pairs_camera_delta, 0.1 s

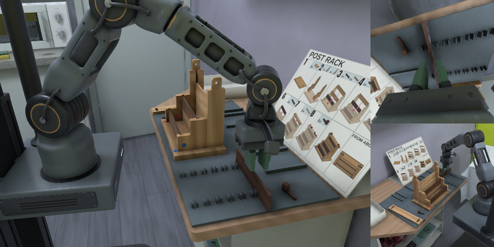R 168 90 680, 3 91 42, -98 10 -15, 22. Base. Camera 457, -2 -91 -42

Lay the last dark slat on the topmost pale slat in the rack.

position x=+0 y=+5 z=+3 rotation rx=-0.1 ry=+0.0 rz=-0.1 | base forward=+0 left=+0 turn_left=+0.0
